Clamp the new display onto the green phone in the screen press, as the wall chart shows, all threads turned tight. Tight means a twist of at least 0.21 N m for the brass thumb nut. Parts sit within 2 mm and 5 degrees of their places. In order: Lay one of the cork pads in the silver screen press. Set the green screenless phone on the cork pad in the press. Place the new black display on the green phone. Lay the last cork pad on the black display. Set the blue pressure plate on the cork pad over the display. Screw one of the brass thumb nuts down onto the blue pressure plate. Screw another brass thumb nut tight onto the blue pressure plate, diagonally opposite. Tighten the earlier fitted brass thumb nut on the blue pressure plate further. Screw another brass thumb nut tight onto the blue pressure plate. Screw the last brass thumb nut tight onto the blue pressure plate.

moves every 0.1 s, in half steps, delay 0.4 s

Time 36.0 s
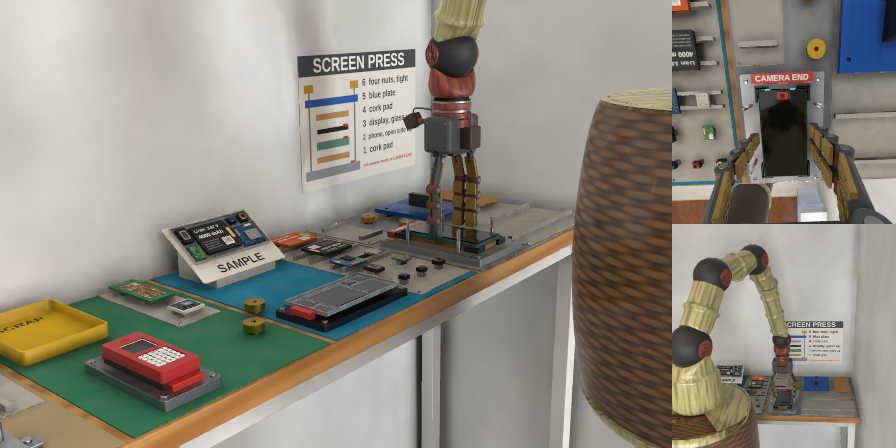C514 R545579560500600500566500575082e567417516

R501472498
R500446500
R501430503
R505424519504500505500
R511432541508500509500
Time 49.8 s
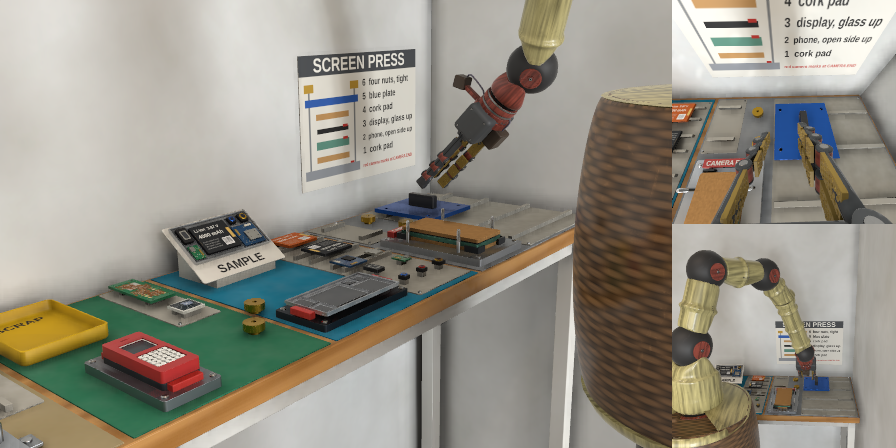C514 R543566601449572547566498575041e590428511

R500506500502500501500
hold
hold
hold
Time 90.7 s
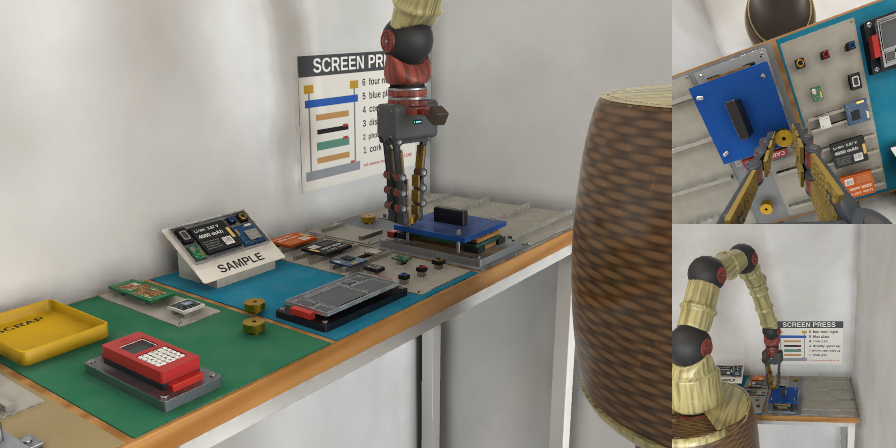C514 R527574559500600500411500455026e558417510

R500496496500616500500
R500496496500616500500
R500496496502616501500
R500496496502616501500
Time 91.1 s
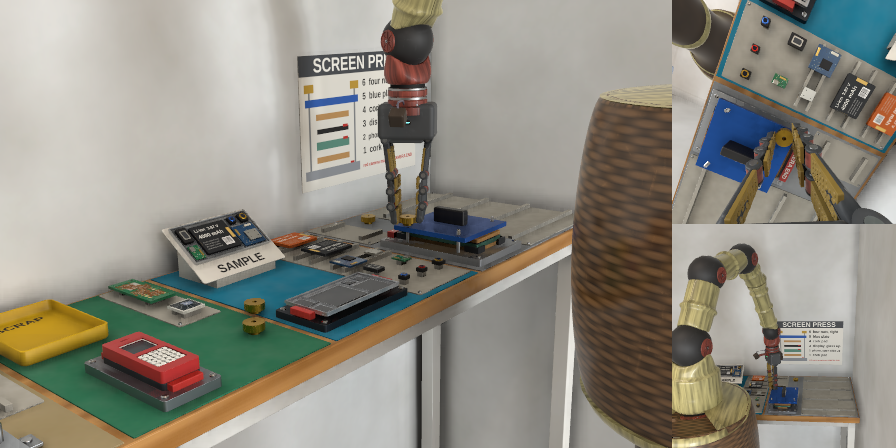C514 R527574559500600500406500534026e558416510

R499496497502616501500
R499496497500616500500
R499496497500616500500
R499496497502614501510
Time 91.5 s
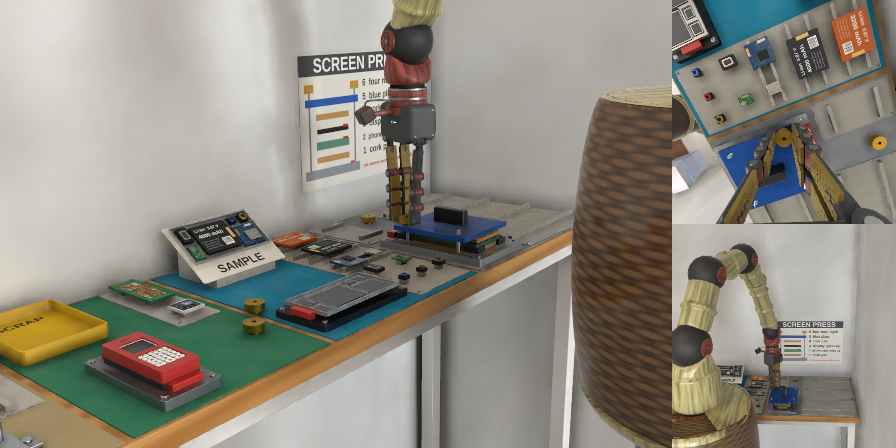C514 R527574559500600500461500592026e558416509

R499496497502594501509
R499496497500570500500
R499496497500538500500
R502498497500516500500
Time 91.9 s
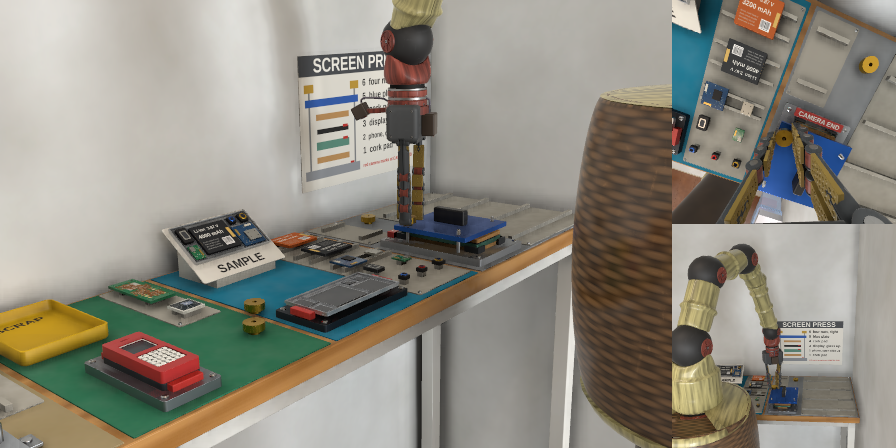C514 R527574559500600500540500592026e558417510

hold
R501496498
hold
hold
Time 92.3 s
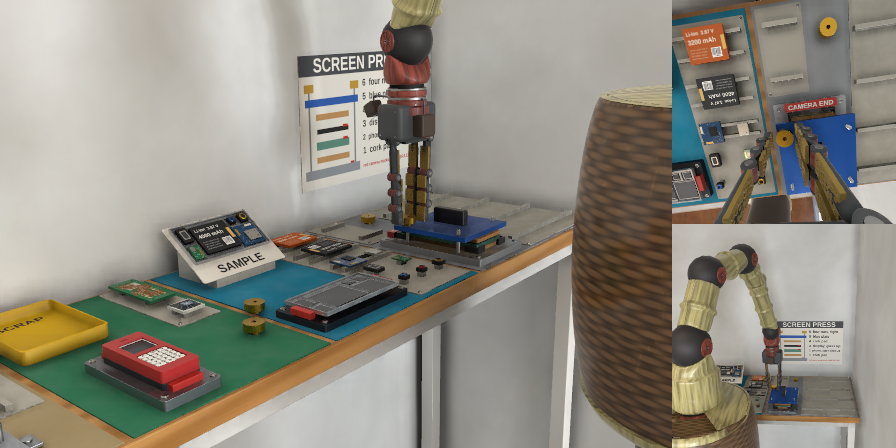C514 R526574559500600500574500567036e558417510

hold
R502484497
R501470498500498500500
R498454503500488500500
R496450511500472500509
R493458524500450500500
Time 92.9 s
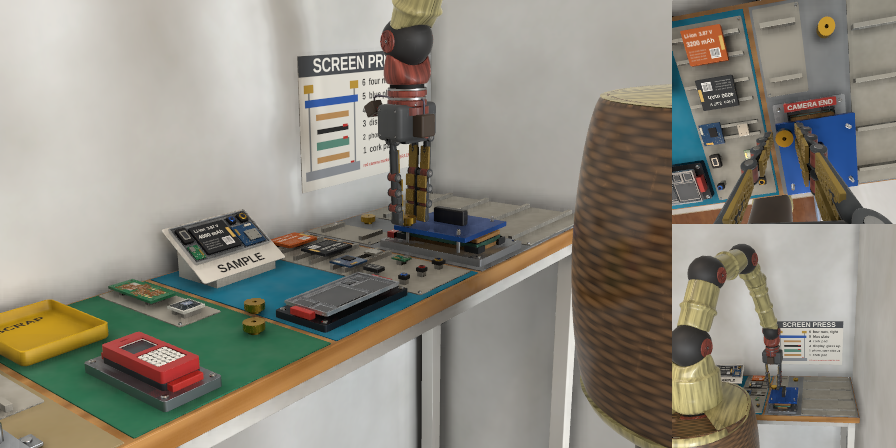C514 R527574559500600500575500567035e558417510

R490470533500430500500
R487484543500412500500
R485492549500402500500
R487498550500396500500
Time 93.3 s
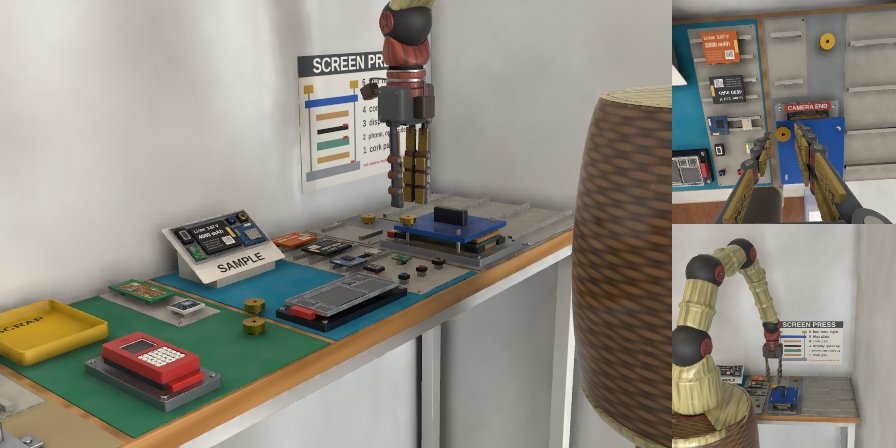C514 R526565560500600500565500576035e560412508

R486496552500394500500
R485496549500392500500
R485496549500394500500
R485496549502394501500
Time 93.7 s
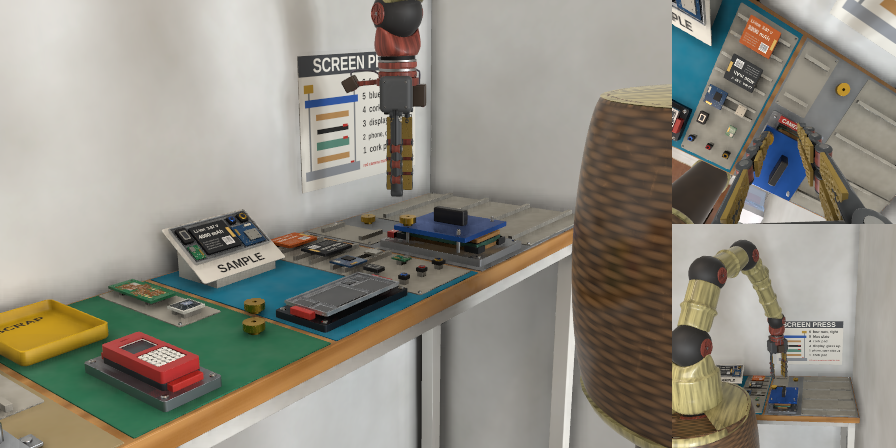C514 R523563570500600500508500600044e559413510

R484496551502394501500
R484496551502394501500
R484496551500394500500
R484496551500394500500
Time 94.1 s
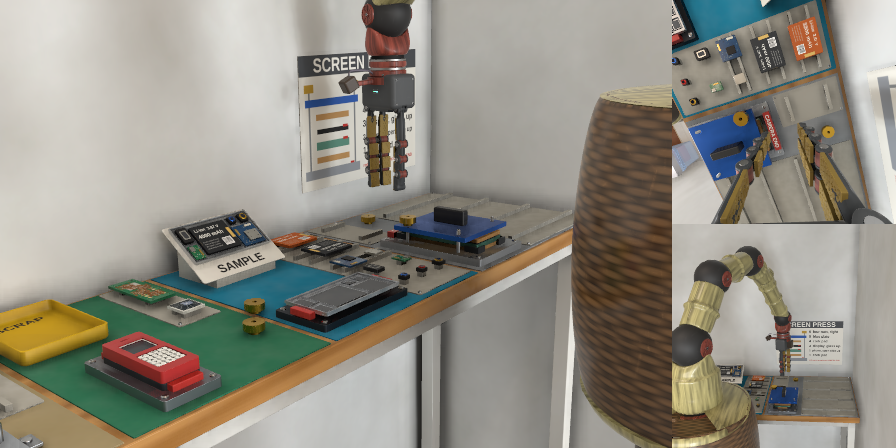C514 R520563581500600499438501579044e558419515

R485496549502394501500
R487498546502402501500
R489502540502410501500
R490514533502426501500
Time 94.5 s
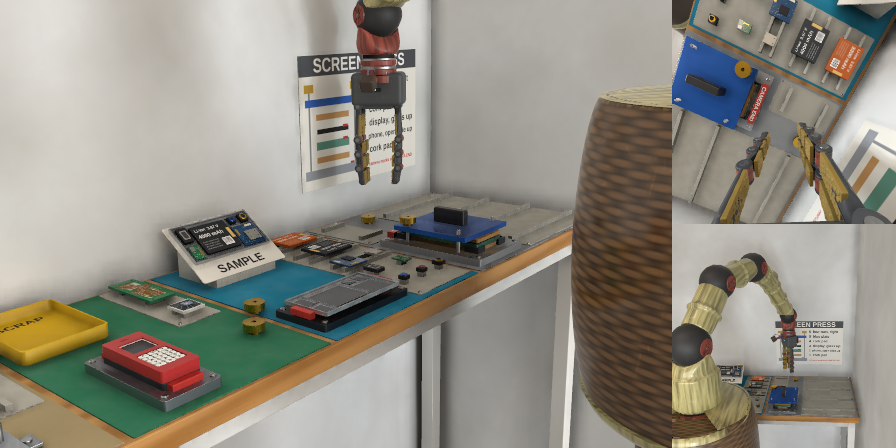C514 R516563592500600499401500515044e557425520

R492526526500442500500
R495540516501462498500
R497548505503480499500
R498540499502492501500
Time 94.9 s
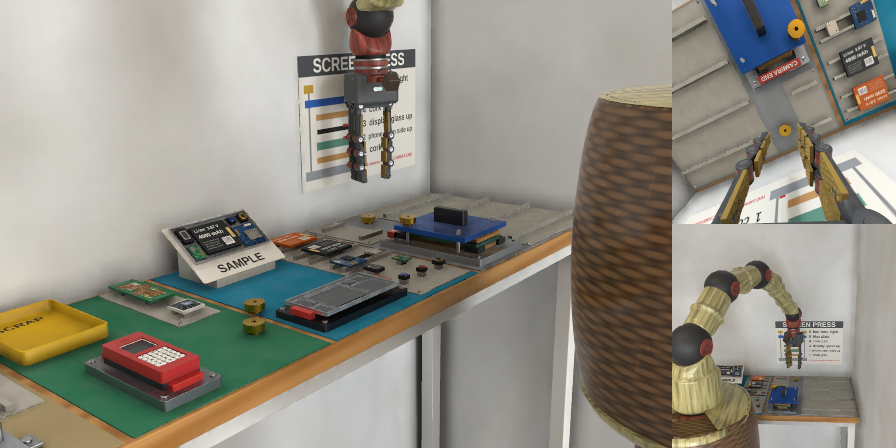C514 R514564601500600500413500450044e556433525

R499524497
R501506498
hold
hold
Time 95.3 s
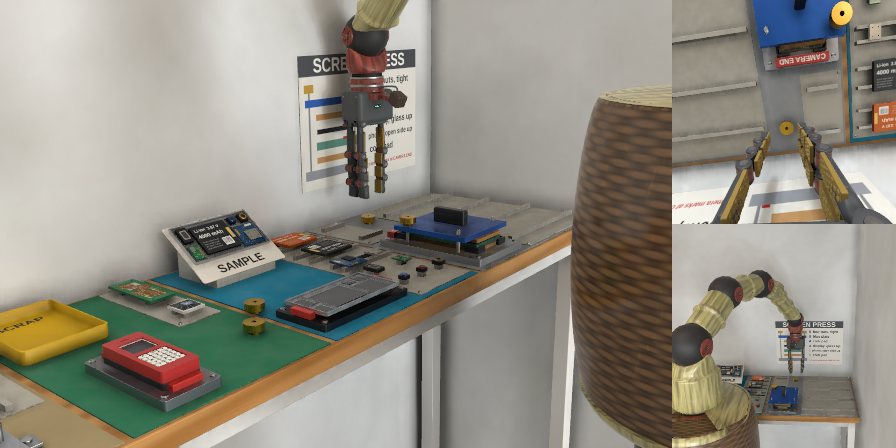C514 R513573605501600500427500431044e555442528

hold
hold
hold
hold
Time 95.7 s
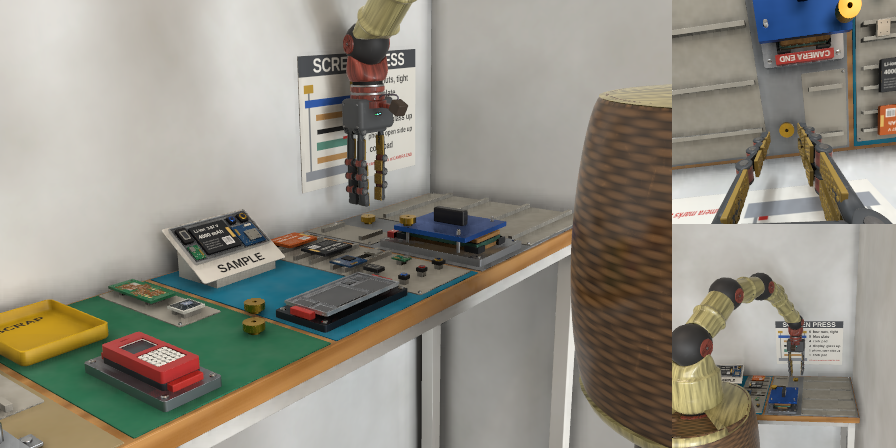C514 R513575605500600500428500431044e554445529

R499506495
R498516492502500501496
R496530491
R495536493
R497532494
R500520496
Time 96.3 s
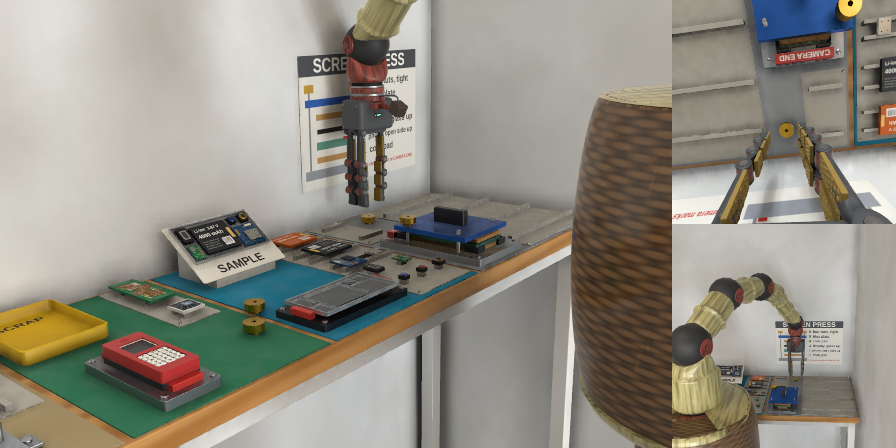C514 R512576604500600500428500431044e554445529

R501504498
hold
hold
R502496497500500500481
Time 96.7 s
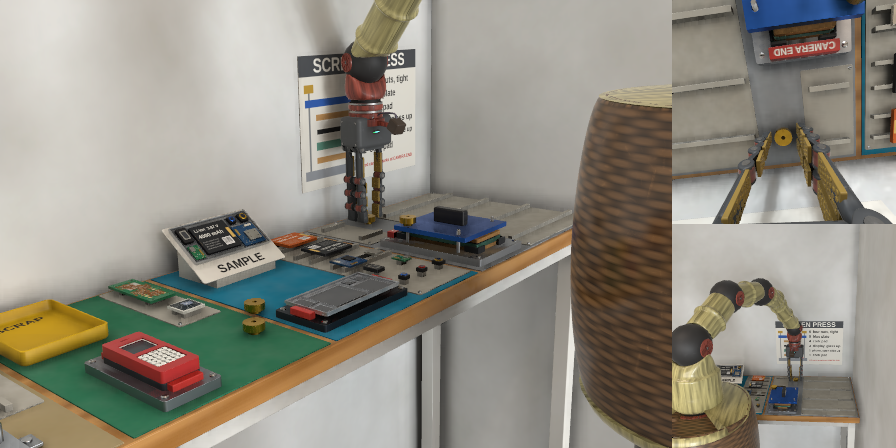C514 R511584604500600500428500431040e553451529

hold
hold
hold
hold
hold
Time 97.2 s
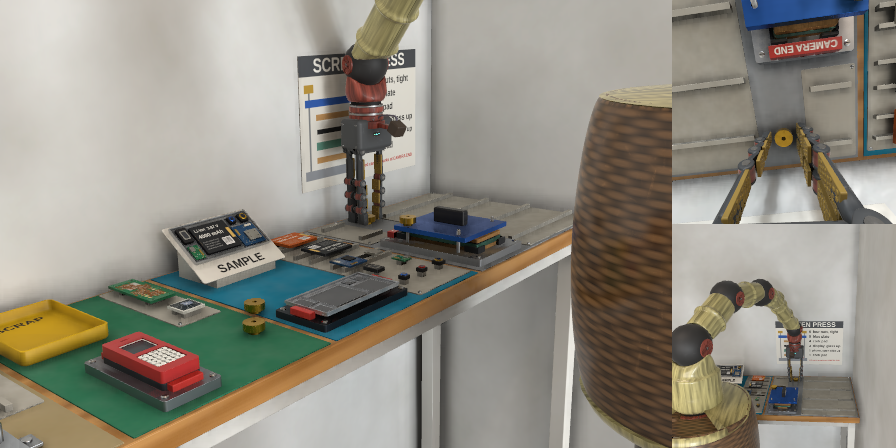C514 R512584604500600500428500431040e553451529

hold
hold
hold
R500496496500500500493
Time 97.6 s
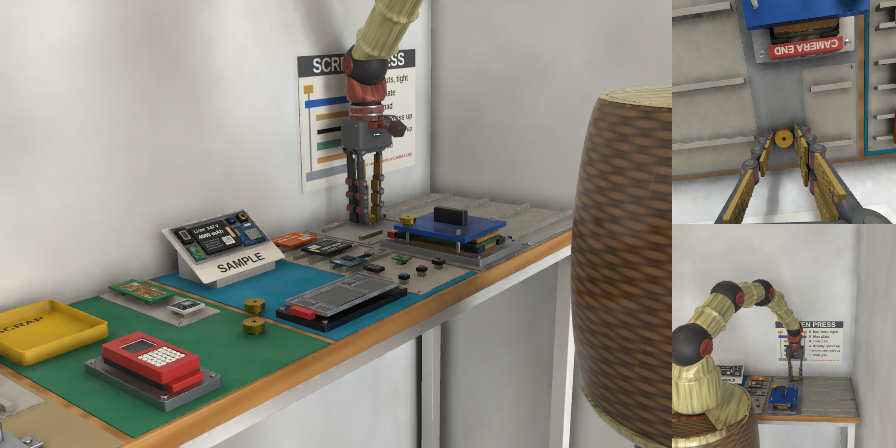C514 R512584604500600500428500431030e553451529

R500496496500500500504
hold
hold
hold
hold
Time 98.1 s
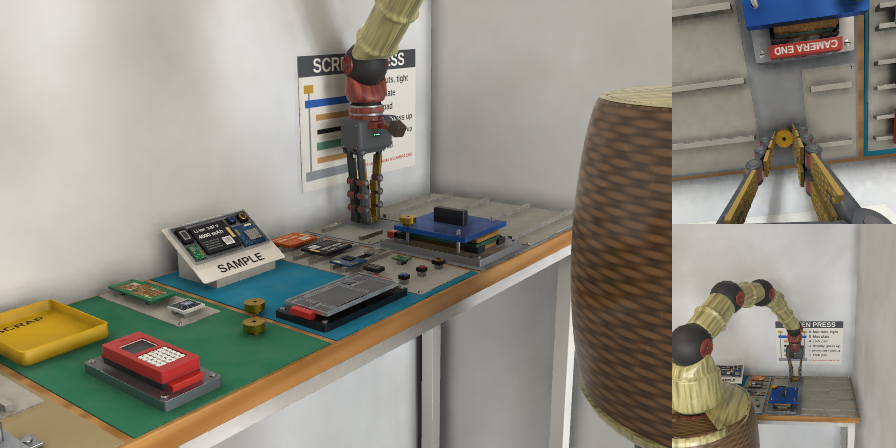C514 R512584604500600500428500431026e553451529

hold
hold
R499484497
R499468497
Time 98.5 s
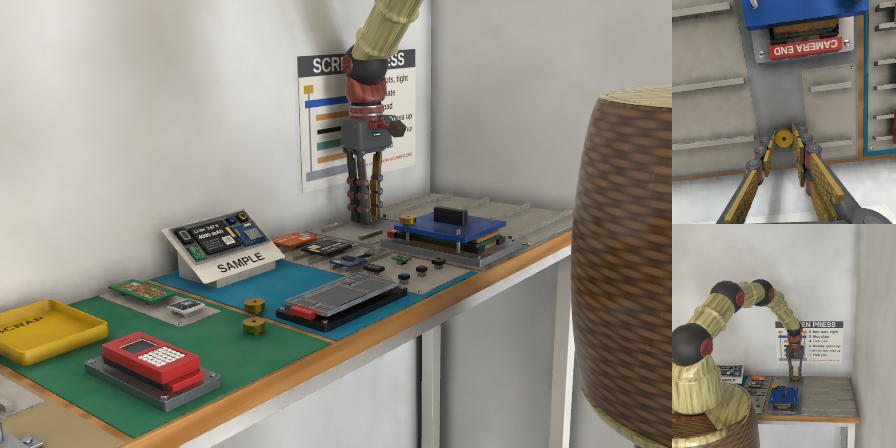C514 R512584604500600500428500431026e553451529

R501440498
R503420495
R507410492500492500500
R515416486498480499500
R529440473498460499500
R544464461498440499500
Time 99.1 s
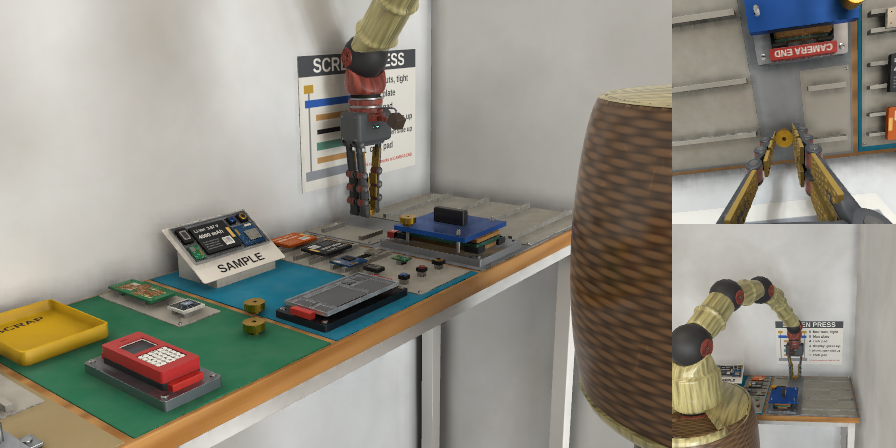C514 R512579604500600500428500431026e554447528

R560484449498420499500
R568490442500406500500
R573494438500400500500
R574494436498396499500
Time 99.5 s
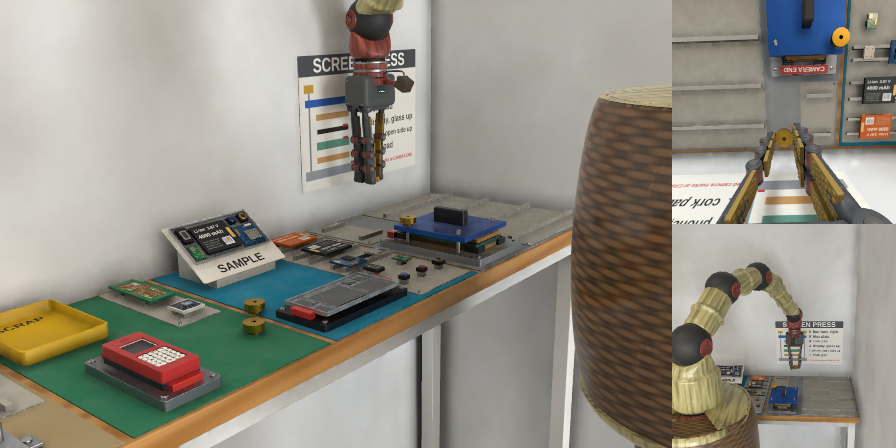C514 R514564601500600500438500421026e556433525

R574496436499396497500
R574498436499396497500
R573498434498396499500
R572494435498396499500
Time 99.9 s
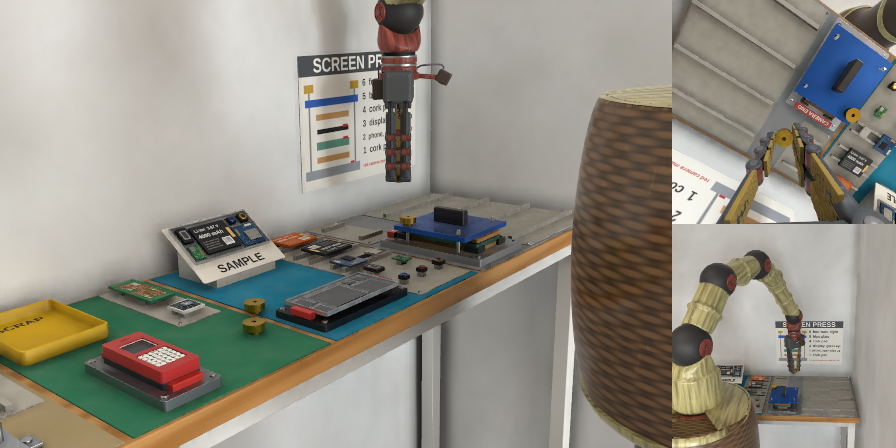C514 R528562591499600501496501400026e563421520

R571494437498398499500
R569496441499402497500
R562502445498412499500
R552508454500424500500
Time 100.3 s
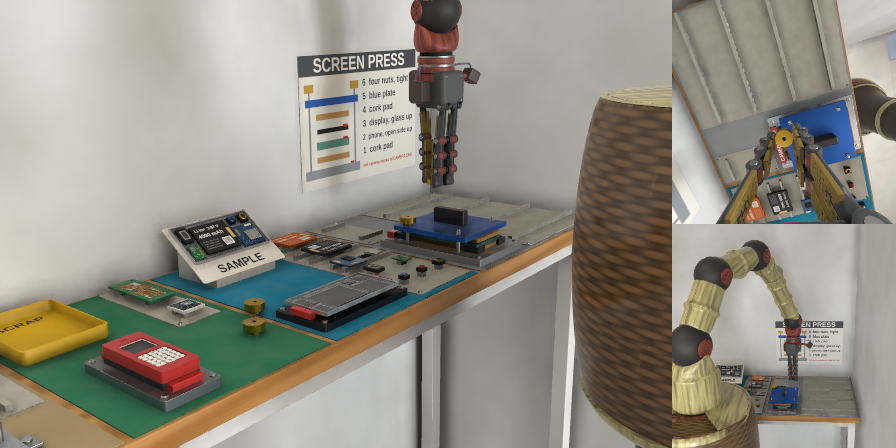C514 R543562578500600500564500423026e570412515

R539522465500444500500
R526530476500462500500
R513532485498480499500
R506522494
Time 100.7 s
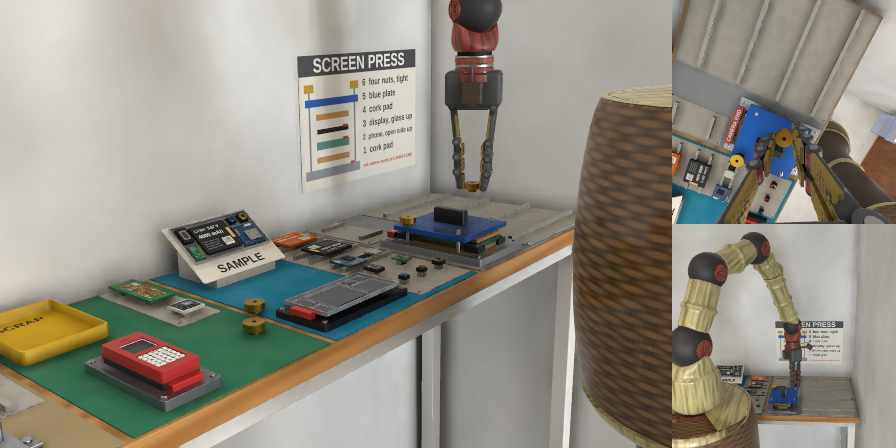C514 R557562567500600500598500480026e577406511

R501508498501498498500
hold
hold
hold
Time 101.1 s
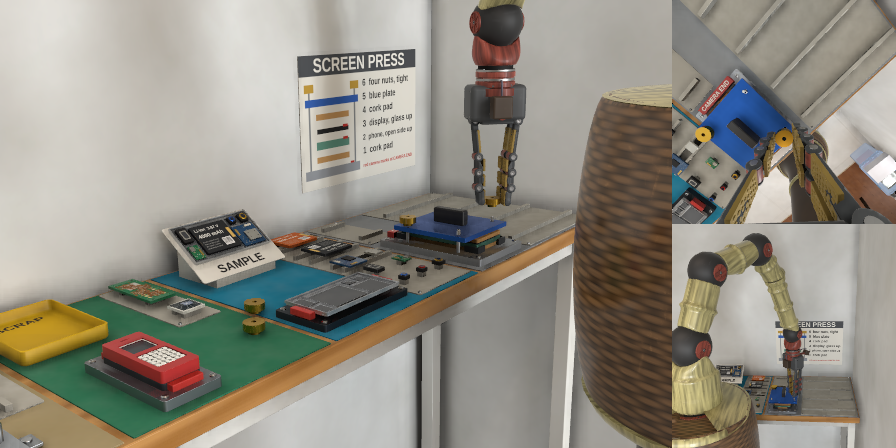C514 R563568562500600500599500510026e580408512

hold
hold
hold
R501500498
